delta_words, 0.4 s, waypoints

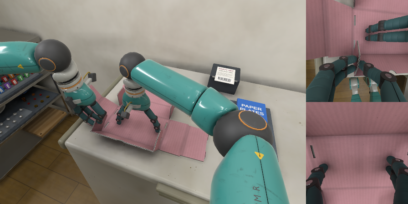R -52 472 401, 0 100 1, -95 0 32, 126, tips 0 -73 146, 12 71 147, -12 71 147. L -183 416 372, 17 98 7, 92 -13 -36, 2, tips 0 10 146, 12 -8 146, -12 -10 147. Base. Camera 1269, 0 68 74, 100 0 0

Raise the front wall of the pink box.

R right 1 down 13 near 2 tipaway 0 close 14t500507502i500495502m500499500 L near 1 tipaway 0 open 26t500513500i500486501m500488500 B500499500
